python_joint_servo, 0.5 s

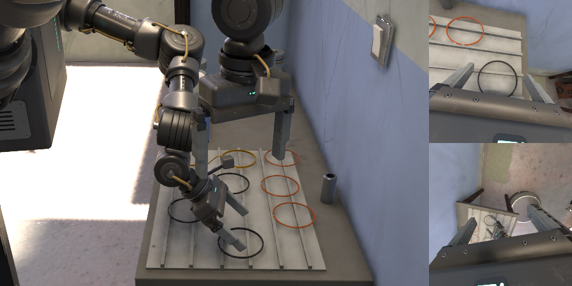R joints 150 51 -137 120 -77 31 -138, 418 -402 375, 0 0 -100, -97 -26 0, 110. L joints 75 -20 -115 81 -63 -56 -7, 493 -155 54, 68 -20 -71, -28 -96 0, 110. Torso joints 794. Base. Camera 270 -943 700, 17 86 -47, 98 -19 2
right.servo_j([2.610, 0.895, -2.392, 2.096, -1.344, 0.534, -2.403])
right.gripper.move(0.110)
left.servo_j([1.302, -0.353, -2.013, 1.411, -1.099, -0.978, -0.130])
left.gripper.move(0.110)
torso.move(0.794)
base.move(0.000, 0.000, 0.000)

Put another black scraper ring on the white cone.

right.servo_j([2.611, 0.895, -2.391, 2.096, -1.345, 0.536, -2.403])
left.servo_j([1.188, -0.329, -1.991, 1.329, -0.995, -1.054, -0.290])
